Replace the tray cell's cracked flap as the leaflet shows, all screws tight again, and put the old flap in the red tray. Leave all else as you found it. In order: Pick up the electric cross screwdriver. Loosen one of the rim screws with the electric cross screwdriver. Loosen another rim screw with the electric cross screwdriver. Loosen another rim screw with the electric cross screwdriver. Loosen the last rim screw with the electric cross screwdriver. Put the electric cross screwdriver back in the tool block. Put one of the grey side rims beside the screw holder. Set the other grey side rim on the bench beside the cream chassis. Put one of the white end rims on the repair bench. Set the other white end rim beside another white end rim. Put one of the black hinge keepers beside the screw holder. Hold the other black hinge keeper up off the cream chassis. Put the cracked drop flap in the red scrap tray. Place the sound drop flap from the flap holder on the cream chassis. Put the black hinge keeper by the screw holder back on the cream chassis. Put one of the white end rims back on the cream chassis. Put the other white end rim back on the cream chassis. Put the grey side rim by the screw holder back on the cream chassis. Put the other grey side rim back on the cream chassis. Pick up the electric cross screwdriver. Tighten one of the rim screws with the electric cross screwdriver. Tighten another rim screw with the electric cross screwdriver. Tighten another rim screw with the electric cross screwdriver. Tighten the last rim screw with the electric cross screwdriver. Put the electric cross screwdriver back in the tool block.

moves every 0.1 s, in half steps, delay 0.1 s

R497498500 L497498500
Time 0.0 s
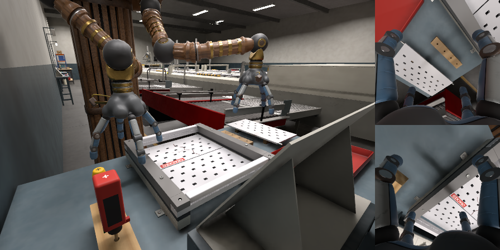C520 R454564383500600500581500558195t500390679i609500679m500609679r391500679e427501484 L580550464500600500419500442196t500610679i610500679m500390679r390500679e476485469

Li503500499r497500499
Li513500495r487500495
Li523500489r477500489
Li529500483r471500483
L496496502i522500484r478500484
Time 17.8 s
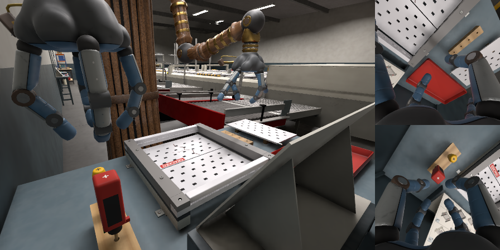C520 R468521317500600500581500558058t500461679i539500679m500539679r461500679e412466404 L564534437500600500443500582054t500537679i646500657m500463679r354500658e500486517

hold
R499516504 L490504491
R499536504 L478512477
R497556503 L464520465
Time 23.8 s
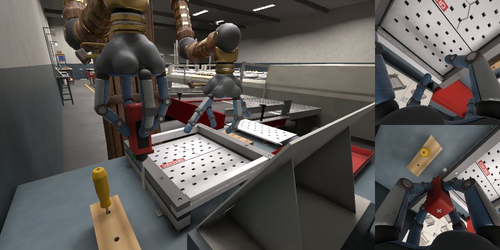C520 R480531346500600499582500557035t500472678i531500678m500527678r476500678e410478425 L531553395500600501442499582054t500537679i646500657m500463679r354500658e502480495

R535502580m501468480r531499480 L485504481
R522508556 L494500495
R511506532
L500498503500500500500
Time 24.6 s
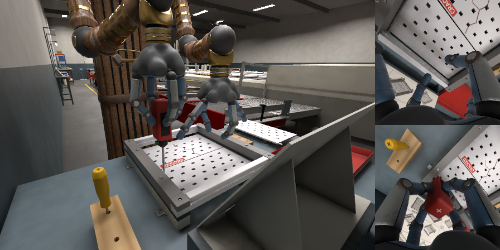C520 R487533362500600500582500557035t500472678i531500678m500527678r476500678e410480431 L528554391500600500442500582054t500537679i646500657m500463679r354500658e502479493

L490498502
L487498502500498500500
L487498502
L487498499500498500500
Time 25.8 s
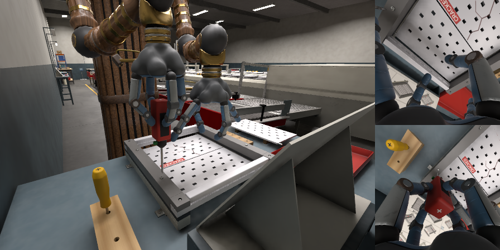C520 R487533362500600500582500557035t500472678i531500678m500527678r476500678e410480431 L521554388500600500441501580054t500537679i644500659m500463679r354500658e501478492

L494498500i501500499
Ri467499481m502468481r530499481 L502496504i504500497
L509498511
L516498515
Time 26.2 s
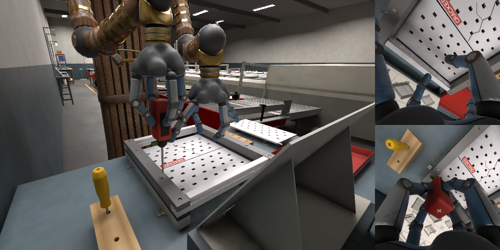C520 R487533362500600500582500557035t500472678i531499678m500527678r476500678e410480431 L521554388501600500441501580054t500537679i644500659m500463679r354500658e501479492

R500498503 L516498515i502500498
L516498515i499500500
L515498513
L512498511i502500498
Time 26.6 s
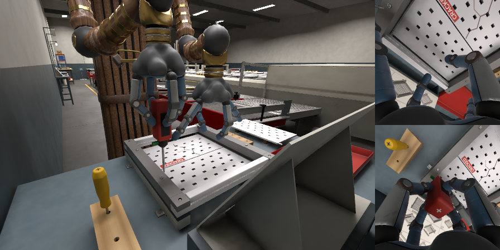C520 R487533362500600500582500557035t500472678i531499678m500527678r476500678e410480431 L525554391500600500441500580054t500537679i644500659m500463679r354500658e502479494

hold
hold
hold
R489500503501500499500
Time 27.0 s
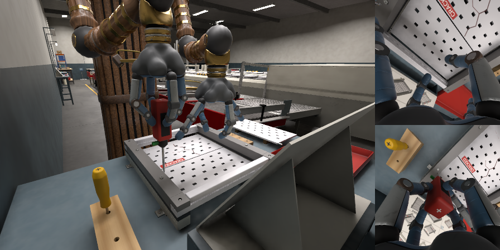C520 R487533362500600500582500557035t500472678i531499678m500527678r476500678e410480431 L526554392500600500440500580054t500537679i644500659m500463679r354500658e502479495

R480502504503500500500
R486504504503500500500
R494502503
R500504503
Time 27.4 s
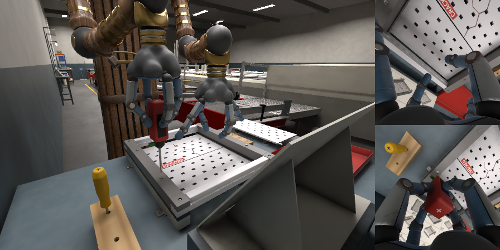C520 R484534362500600502582499557035t500472678i531499678m500527678r476500678e409481432 L526554392500600500440500580054t500537679i644500659m500463679r354500658e502479495

R500504503
R500508503
R500514503r530498481
R499516504
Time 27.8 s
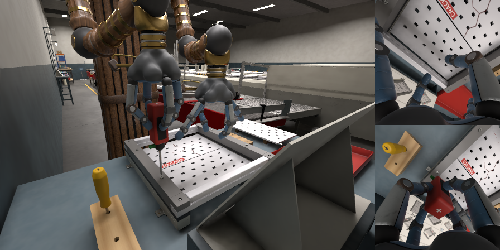C520 R485537362500600502582499557035t500472678i531499678m500527678r476500678e409481432 L526554392500600500440500580054t500537679i644500659m500463679r354500658e502479495

R497516503
hold
R497508503
hold
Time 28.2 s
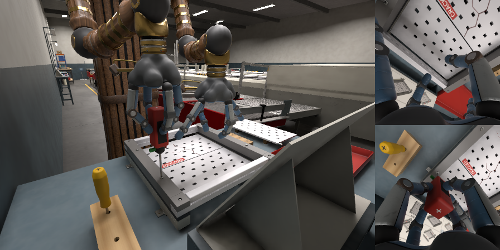C520 R484539362500600502582499557035t500472678i531499678m500526678r476500678e409481432 L526554392501600500440501580054t500537679i644500659m500463679r354500658e502479494

hold
hold
hold
L512492514500504500500
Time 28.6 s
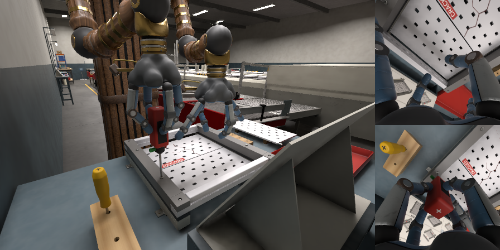C520 R485538362500600502582499557035t500472678i531499678m500526678r476500678e409481432 L526554392500600500440500580054t500537679i644500659m500463679r354500658e502479494

L527486527500508500500
L543480542500512500500
R499508504 L559474557500516500500
L568474565500520500500
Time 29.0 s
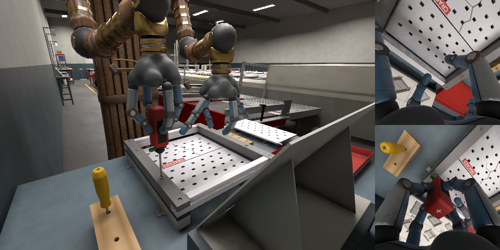C520 R485538362500600502582499557035t500472678i531499678m500526678r476500678e409481432 L535550401500600499448501586054t500537679i644500659m500463679r354500658e502482501

L570478572501522501500
L567484577503524500500
L565488580501524499500
R496508504 L562494581501526499500
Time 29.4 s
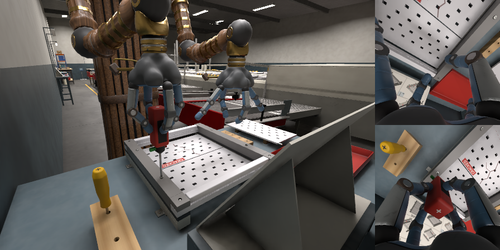C520 R485538362500600502582499557035t500472678i531499678m500526678r476500678e409481432 L549546415500600499463501593054t500537679i644500659m500463679r354500658e502484510

L561496582503526500500
L562496583503526500500
L562498583501528499500
L561498582501528499500
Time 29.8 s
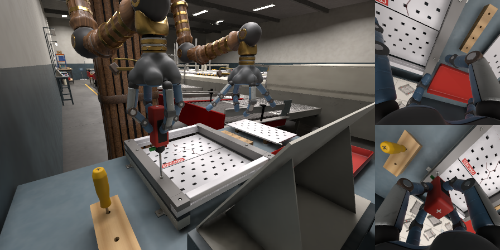C520 R485538362500600502582499557035t500472678i531499678m500526678r476500678e409481432 L565545436500600499486501599054t500537679i644500659m500463679r354500658e500486518

L561496582501526499500
L562496581501526499500
R497510503 L561496582501526499500
L561496582503526500500
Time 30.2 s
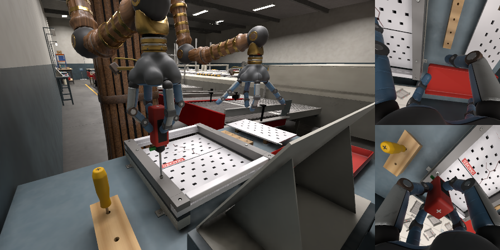C520 R485538362500600502582499557035t500472678i531499678m500526678r476500678e409480432 L577545452500600499505501600054t500537679i644500659m500463679r354500658e500487522

R496510504 L559496581503526500500
L559496581501526499500
R494510503 L561496582501526499500
L557496577501526499500
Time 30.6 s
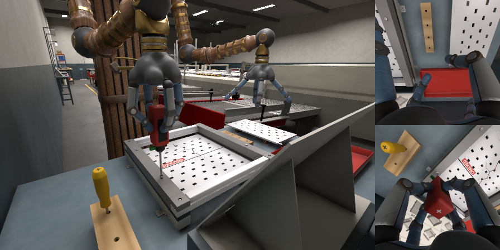C520 R485537362500600502582499557035t500472678i531499678m500526678r476500678e409481432 L591544471499600499526501597054t500537679i644500659m500463679r354500658e503486524

L550496570501522499500
L536496552501516499500
R496508502 L523496534501510499500
L509496517501506499500
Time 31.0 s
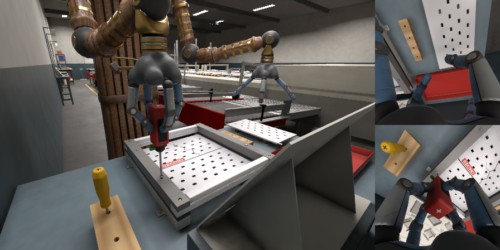C520 R485537362500600502582499557035t500472678i531499678m500526678r476500678e409481432 L602544485499600500542501591054t500537679i644500659m500463679r354500658e507486525

hold
R494508503
hold
Rt501522488m502469481r530497481
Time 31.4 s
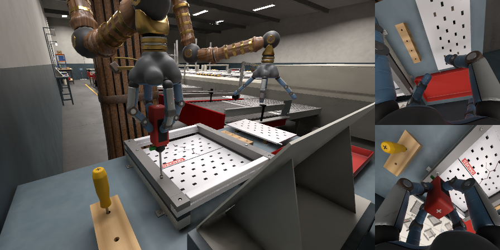C520 R485537362500600502582499557035t500472678i531499678m500526678r476500678e409481432 L603544486500600500542500591054t500537679i644500659m500463679r354500658e507486525

hold
L497498497
L496498496
hold
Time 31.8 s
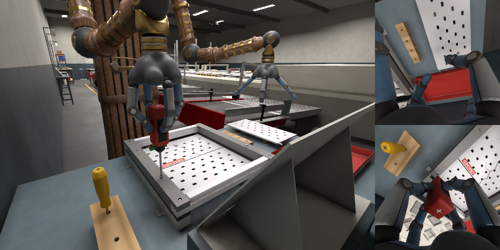C520 R485537362500600502582499557035t500472678i531499678m500526678r476500678e409481432 L602544485500600500542500591054t500537679i644500659m500463679r354500658e507486525

hold
hold
hold
hold
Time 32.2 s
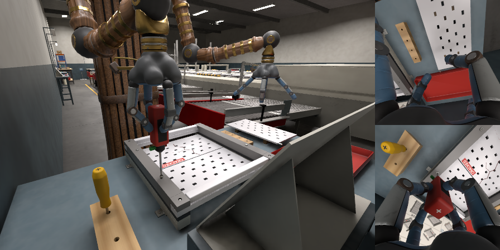C520 R485537362500600502582499557035t500472678i531499678m500526678r476500678e409481432 L602544485500600500542500591054t500537679i644500659m500463679r354500658e507486525

R497494503
R497478503
R505472507500506500500
R516476515500512500500
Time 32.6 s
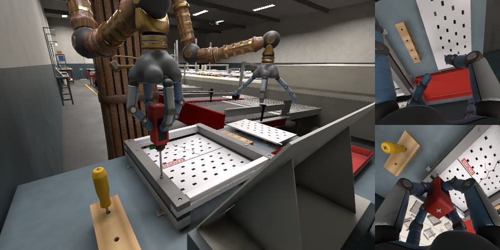C520 R485534363500600502583499556035t500472678i531499678m500526678r476499678e409481432 L602544485500600500542500591054t500537679i644500659m500463679r354500658e507486525

R532484527500520500500
R547490535499526499500
R556496540500530500500
R559498542500534500500
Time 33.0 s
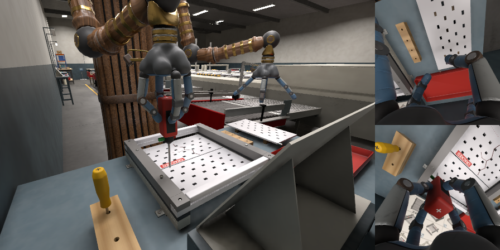C520 R496533370500600501592499539035t500472678i531499678m500526678r476499678e414479432 L602544485500600500542500591054t500537679i644500659m500463679r354500658e507486525

R560498544500536500500
R560496544501536499500
R559496542500534497500
R559496542499534499500t501522488i466499480m502469482
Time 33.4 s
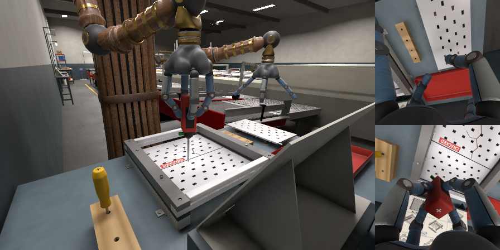C520 R510533380500600501599500512035t500472678i531499678m500526678r476499678e421477433 L602544485500600500542500591054t500537679i644500659m500463679r354500658e507486525

R560496544499534499500
R560496544501534499500
R559496542501534499500
R559496542499534499500
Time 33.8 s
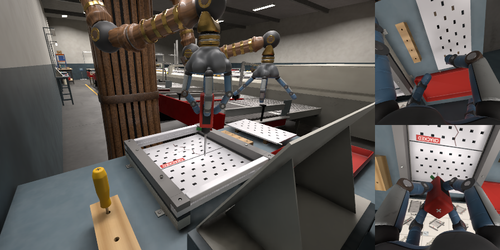C520 R524533389500600501599500485035t500472678i531499678m500526678r476499678e430474434 L602544485500600500542500591054t500537679i644500659m500463679r354500658e506486525

R560496544499534499500
R560496544501534499500
R559496542500536497500
R559496542500536497500
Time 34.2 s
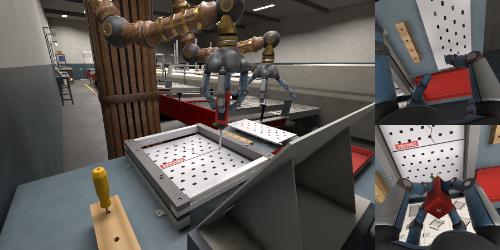C520 R537533398500600500592500461035t500472678i531499678m500526678r476499678e440469436 L602544485500600500542500591054t500537679i644500659m500463679r354500658e506486525

R559496542499534499500
R559494542499534499500
R560494544501534499500
R557494544501534499500
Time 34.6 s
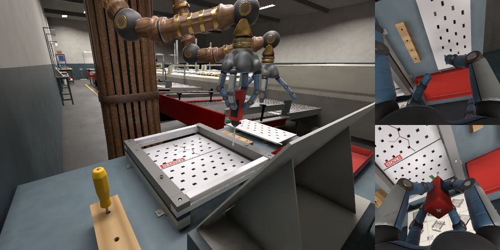C520 R551533407500600499578500437035t500471678i531499678m500526678r476499678e452462439 L602544485500600500542500591054t500537679i644500659m500463679r354500658e506486525

R554494541500532497500
R548496536499528499500
R535494527499522499500
R522494517500514497500
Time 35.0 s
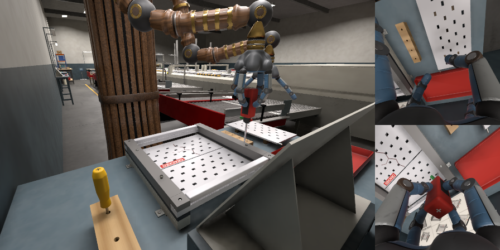C520 R563533416500600499561500421035t500471678i531499678m500526678r476499678e463453442 L602544485500600500542500591054t500537679i644500659m500463679r354500658e506486525

R508496510t501522488m501470482r529497482
hold
hold
hold
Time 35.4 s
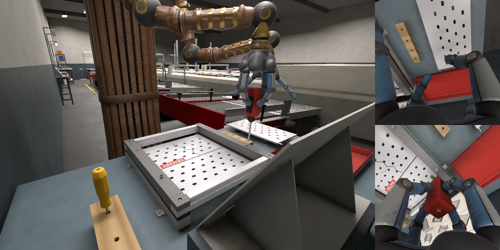C520 R566533417500600499558499418035t500471678i531499678m500526678r476499678e464452443 L602544485500600500542500591054t500537679i644500659m500463679r354500658e506486525

hold
hold
hold
R494494500500502500500
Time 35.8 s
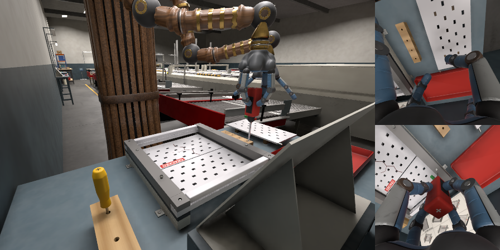C520 R566533417501600499558499418035t500471678i531499678m500526678r476499678e464452443 L602544485500600500542500591054t500537679i644500659m500463679r354500658e506486525

hold
R494496500
hold
hold
R495498512
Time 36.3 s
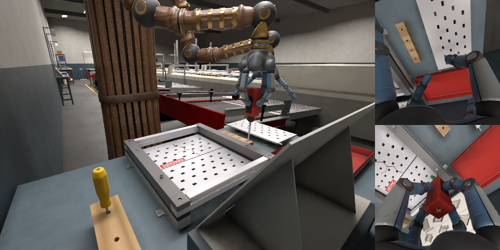C520 R565533417500600499557499418035t500472678i531499678m500526678r476499678e463452443 L602544485500600500542500591054t500537679i644500659m500463679r354500658e506486525

R494502519
R494504513501500501500
R495504506
R496502502
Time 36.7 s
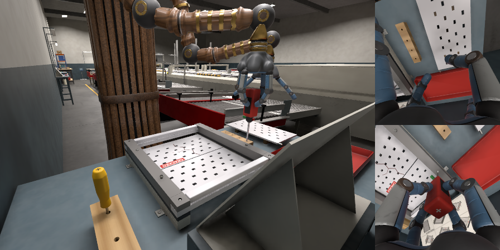C520 R565535420500600500557500418035t500471678i531499678m500526678r476499678e463453444 L602544485500600500542500591054t500537679i644500659m500463679r354500658e506486525

R494504500
R496508499
R496512502
R496514502
